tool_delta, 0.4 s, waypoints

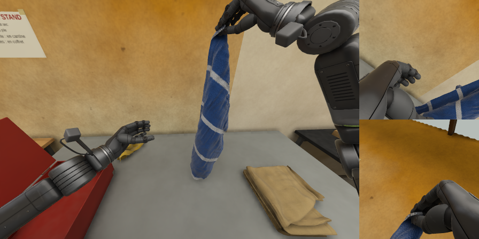R 122 -56 434, -52 36 78, -39 -91 17, 0, tips 14 40 125, 22 51 126, 4 51 127, -12 47 122, -28 49 109. L -113 250 354, 93 0 36, 36 -1 -93, 78, tips 15 0 124, 21 -93 125, 4 -93 125, -13 -94 122, -27 -94 108. Base. Head -3 29. Camera 633, 0 50 87, 100 0 0

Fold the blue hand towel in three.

R505498494490513480500t507543475i496474487m502485491r500501500l500501500 L502499497497500500501t500500500i500499500m500500500r500500500l500499500 B500500500
